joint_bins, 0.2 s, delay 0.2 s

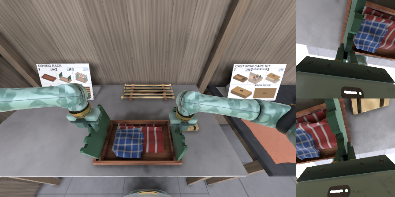R joints 75 41 -87 118 107 -107 110, 383 -151 148, -1 0 -100, 0 -100 0, 12. L joints 102 59 -112 124 113 -91 91, 369 257 185, -3 0 -100, -1 -100 0, 12. Torso joints 396. Base. Head 0 44. Camera 129 0 616, 72 0 -69, 0 -100 0

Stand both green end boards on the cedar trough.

128 128 128 128 128 128 128 0 128 128 128 128 128 128 128 0 128 128 128 128 128 128
